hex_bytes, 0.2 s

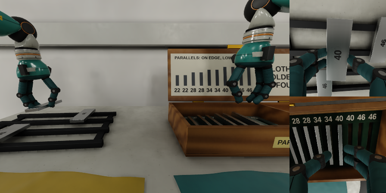R 295 76 339, 0 100 -1, 100 0 0, 23, tips 0 -21 145, 12 19 146, -12 20 146. L -352 113 403, 10 99 2, 99 -10 7, 33, tips 0 25 145, 12 -26 146, -12 -26 146. Base. Head 0 12. Camera 184, 0 21 98, 100 0 0

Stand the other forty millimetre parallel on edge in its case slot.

7CE7096FA8148117FACCF8008008008008008008008008007679B07586977FD807DA2800800800800800800800800800800800800800800
